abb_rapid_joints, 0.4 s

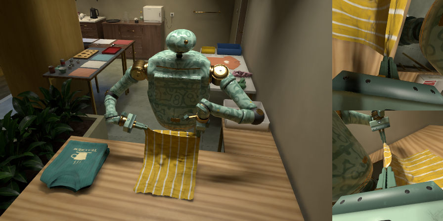R joints -14 47 -3 123 139 -81 -44, 269 -162 1027, -3 97 -25, 98 -3 -21, 2. L joints 54 44 -63 134 127 -128 40, 267 147 1020, -21 -11 -97, -98 -1 22, 3. Torso joints 414. Base. Camera 1331 146 1801, -85 -15 -51, -17 99 0
T_ROB_R: MoveAbsJ [-14.4,46.7,-2.7,122.9,138.6,-81.0,-44.4], vmax, fine, tool0;
T_ROB_R: g_MoveTo 1.9;
T_ROB_L: MoveAbsJ [54.3,44.2,-63.4,134.5,126.8,-127.6,40.4], vmax, fine, tool0;
T_ROB_L: g_MoveTo 2.8;
Set_torso [414.4];
Set_base [0.0,0.0,0.0];

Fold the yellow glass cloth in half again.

T_ROB_R: MoveAbsJ [-8.5,47.5,-7.1,119.8,133.2,-74.1,-32.6], vmax, fine, tool0;
T_ROB_R: g_MoveTo 0.4;
T_ROB_L: MoveAbsJ [50.7,42.4,-60.5,130.7,118.6,-129.2,35.5], vmax, fine, tool0;
T_ROB_L: g_MoveTo 5.2;
Set_base [0.0,0.1,0.0];
